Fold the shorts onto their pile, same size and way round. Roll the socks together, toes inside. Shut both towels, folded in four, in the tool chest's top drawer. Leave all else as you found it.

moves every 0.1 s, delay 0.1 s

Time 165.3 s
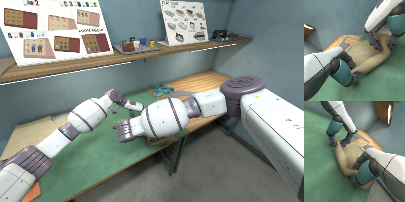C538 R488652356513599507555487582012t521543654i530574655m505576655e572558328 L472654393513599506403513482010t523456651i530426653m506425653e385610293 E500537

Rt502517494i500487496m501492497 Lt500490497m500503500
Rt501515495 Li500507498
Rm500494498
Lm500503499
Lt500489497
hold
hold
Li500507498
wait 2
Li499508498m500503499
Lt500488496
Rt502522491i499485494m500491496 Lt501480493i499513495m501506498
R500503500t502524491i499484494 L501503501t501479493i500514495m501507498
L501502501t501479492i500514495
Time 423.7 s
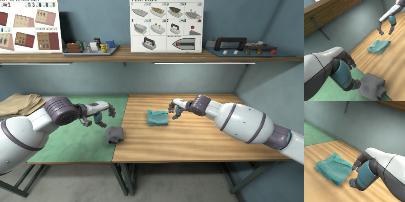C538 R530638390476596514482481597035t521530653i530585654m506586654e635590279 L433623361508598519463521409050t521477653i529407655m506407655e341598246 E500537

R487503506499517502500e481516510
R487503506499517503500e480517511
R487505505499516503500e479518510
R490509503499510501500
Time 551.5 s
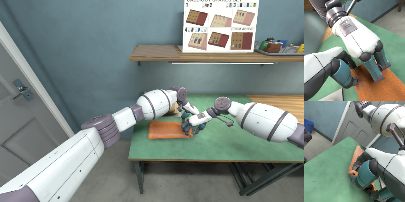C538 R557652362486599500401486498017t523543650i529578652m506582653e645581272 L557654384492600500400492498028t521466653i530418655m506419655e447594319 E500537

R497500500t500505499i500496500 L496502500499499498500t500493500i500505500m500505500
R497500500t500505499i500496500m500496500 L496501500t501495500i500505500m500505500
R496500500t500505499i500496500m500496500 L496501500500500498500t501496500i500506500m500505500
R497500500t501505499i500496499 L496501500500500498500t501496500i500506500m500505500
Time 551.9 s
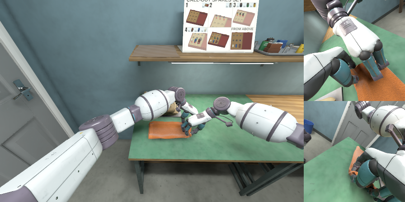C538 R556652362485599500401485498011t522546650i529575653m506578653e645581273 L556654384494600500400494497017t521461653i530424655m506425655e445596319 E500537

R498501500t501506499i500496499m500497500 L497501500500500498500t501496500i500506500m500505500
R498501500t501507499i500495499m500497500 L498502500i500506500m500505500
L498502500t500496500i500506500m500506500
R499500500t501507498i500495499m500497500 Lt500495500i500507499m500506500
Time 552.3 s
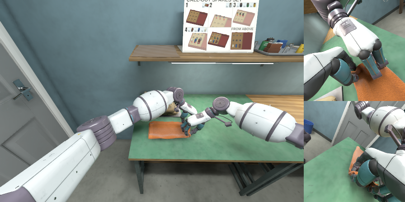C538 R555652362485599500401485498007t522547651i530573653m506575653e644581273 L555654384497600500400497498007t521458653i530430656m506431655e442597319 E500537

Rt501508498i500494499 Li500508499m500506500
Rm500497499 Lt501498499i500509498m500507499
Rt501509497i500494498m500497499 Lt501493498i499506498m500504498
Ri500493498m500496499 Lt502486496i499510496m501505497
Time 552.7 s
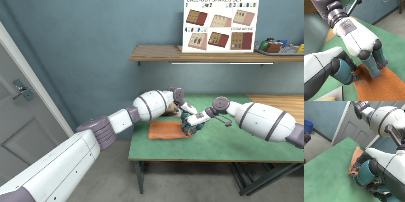C538 R555652362485599500401485498005t522547651i530572654m506573653e644581273 L555654383497600500400497498003t521458654i530434656m505435656e442597319 E500537

Lt502480494i499512495m501506496
Rt501509497 Lt502480494
hold
Rt501510497
hold
Ri500493498
Rt502512496i500492497m501497499 Lt502480494i499514495
R499497501t502513496i500491497m501496499 L498499501500500499500t502479493i499515494m500508496
R498494501500500499500 L497495501t502478493
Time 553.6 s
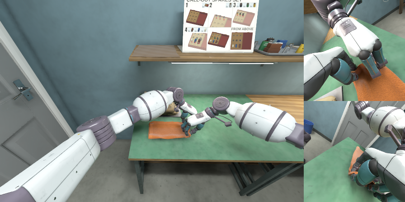C538 R554651362485599500401485498003t522548651i530571654m506571653e644581273 L555653383497600500400497498001t521456654i530434655m506435655e442597319 E500537

R498492500500500498500t502513496i499491497 L496493500500500498500
R498491500500500497500t501513496i499490497m500497499 L497492500500500498500m501508496e492497501
R496489500500500497500 L496491500
R494488500500500498500 L496488500500500499500
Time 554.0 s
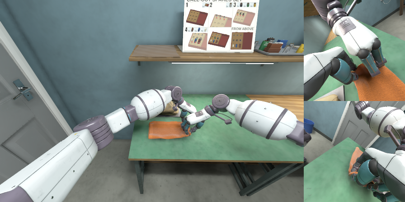C538 R554648362488599500401488498001t521549652i530571654m506569653e645579273 L554651383499600500400499497000t521455654i530434655m505435655e440596319 E500537

R494487500500499498500t502514495i500489496m500497499 L495487500
R494488500500500498500 L494488500
R496493500e500493503 L496493500
R499498500m500497499
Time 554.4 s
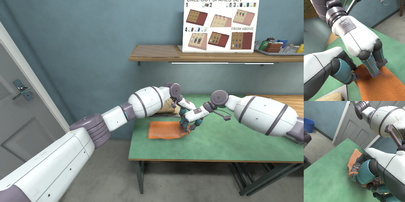C538 R551643362491600500400491498000t522549652i530571654m506569653e644577275 L552646383500600500400500497000t521455654i530434655m505435655e437594319 E500537

hold
hold
L500499500
hold
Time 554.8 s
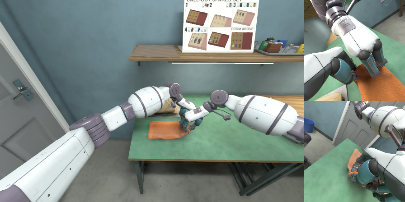C538 R551643362491600500400491498000t522549652i530571654m506569653e644576275 L552646383500600500400500497000t521455654i530434655m505435655e436594319 E500537

hold
R499500500
L500500500
hold
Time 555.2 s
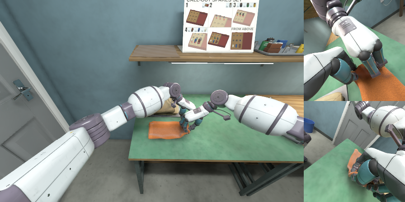C538 R551643362491600500400491498000t522549652i530571654m506569653e644576276 L552645383500600500400500497000t521455654i530434655m505435655e436594319 E500537

hold
R494495500 L493495500
R487491500500500499500 L486491500
R483489499 L483489500500501500500
R483490499 L483490500
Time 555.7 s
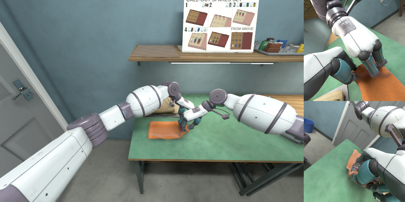C538 R548641362492600500400492498000t522549652i530571654m506569653e643576277 L549643383500600500400500497000t521455654i530434655m505435655e433594319 E500537

R484489500500500499500 L484490500
R484490500 L484490499
R482491499500501499500 L483491499499501499500
R481493499 L482493500e483497499
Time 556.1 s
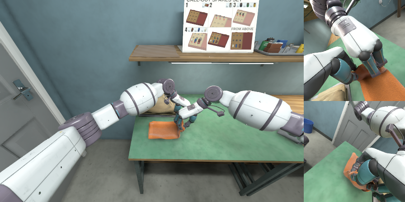C538 R541636362493600500400493498000t522549652i530571654m506569653e641575280 L542639383500600500400500498000t521455654i530434655m505435655e427593319 E500537

R481494500e494497510 L481495500e482496498
R481494500 L481494500
R481493500500501499500 L481493499500501500500
R481495499 L481495499
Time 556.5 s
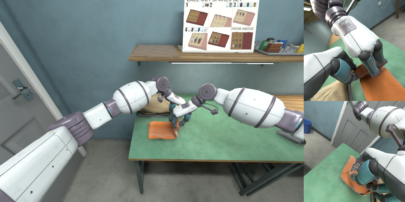C538 R532633361494600500400494499000t522549652i530571654m506569653e638574285 L533635383501600500400501499000t521455654i530434655m505435655e418591318 E500537

R480497499 L481498500
R481501499500500499500 L481501500500501499500
R481503499500501499500 L481504500
R480503499e491499510 L481503499
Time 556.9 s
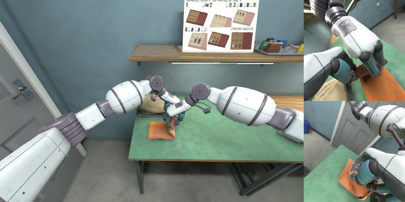C538 R525632361496600500400496500000t522549652i530571654m506569653e634575289 L525634383501600500400501500000t521455654i530434655m505435655e413592316 E500537

R481503499 L481502499
R481502499500500499500 L481503500
R482505499 L482506500499501500500
R483507500501501499500 L484508500e488501495
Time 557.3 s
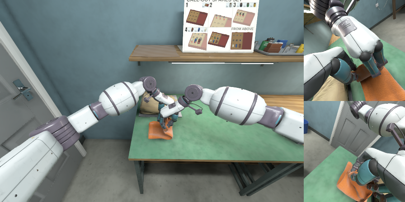C538 R516633361497600500400497501000t522549652i530571654m506569653e630575293 L517636382502600500400502501000t521455654i530434655m505435655e406593314 E500537

R484509500 L485509499e488502494
R484509500 L484508499e488503493
R484509499500500499500 L484509499500501499500e489504493
R484509499 L484509500
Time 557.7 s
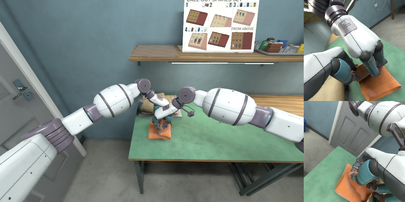C538 R509637361498600500400498502000t522549652i530571654m506569653e626577296 L510639382502600500400502501000t521455654i530434655m505435655e401594311 E500537

R485510500 L485511501
R487512499500501500500 L487512500
R488512499 L488512500
R488511500500500499500 L489510500
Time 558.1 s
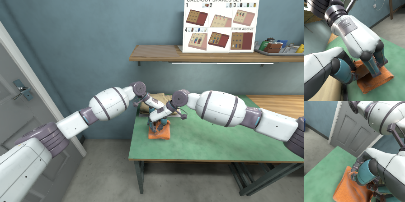C538 R503642360499600500400499502000t522549652i530571654m506569653e621580299 L503644382503600500400503502000t521455654i530434655m505435655e397597308 E500537

R491509500 L492509500
R495507500 L495507500
R497506499 L497506500
R498505499 L498505500
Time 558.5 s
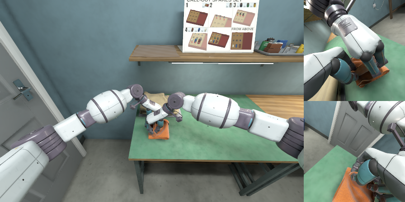C538 R499645360500600500400500502000t522549652i530571654m506569653e618582301 L500648382503600500400503502000t521455654i530434655m505435655e396598307 E500537

L499503500
R499502500
hold
hold
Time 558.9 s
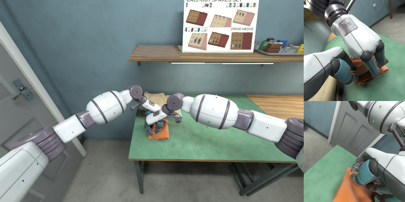C538 R498647360500600500400500502000t522549652i530571654m506568653e617582301 L499649382503600500400503502000t521455654i530434655m505435655e395599306 E500537

hold
hold
L500501500
L500502500
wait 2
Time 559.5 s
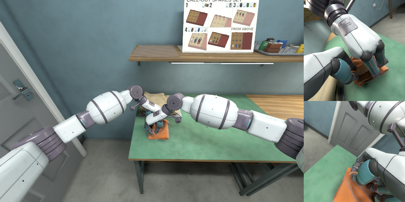C538 R498647360500600500400500502000t522549652i530571654m506568653e617582301 L499650382503600500400503502000t521455654i530434655m505435655e395599306 E500537

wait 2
R501499500 L501499500
R504491498 L505491498
R508482495e511488497 L509482495500501501500
R511477494 L512477494500501503500
R512477494500501500500 L512478493500500503500e503486508
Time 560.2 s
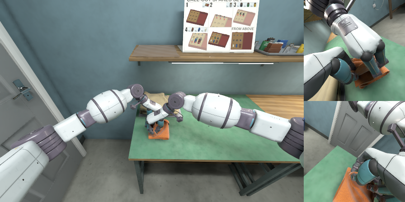C538 R500643359500600500400500502000t522549652i530571654m506569653e620580300 L501646381502600500400502503000t521455654i530434655m505435655e396597307 E500537

R513478493m500497499 L514478493
R516479492 L515479492
R517480492 L516480490
R517479492 L517479491
